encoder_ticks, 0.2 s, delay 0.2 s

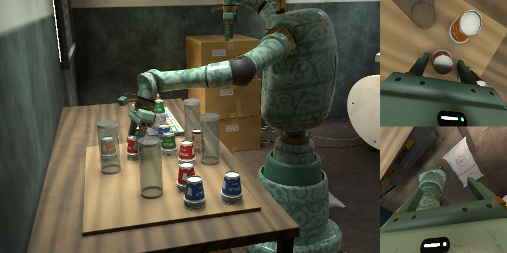R joints 146 63 -103 126 -101 125 -160, 350 -263 327, 0 0 -100, 0 -100 0, 110. L joints 68 74 -65 77 92 -80 68, 522 603 64, 26 22 -94, 65 -76 0, 69. Torso joints 273. Base. Camera 22 1720 519, 25 -92 -31, -97 -26 -2
3709,2760,877,3485,904,3470,233,110,2819,2895,1311,2929,3092,1137,2827,69,273,0,0,2048

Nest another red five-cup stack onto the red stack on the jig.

3709,2760,877,3484,904,3470,233,110,2783,2877,1300,2909,3052,1195,2819,69,273,0,0,2048
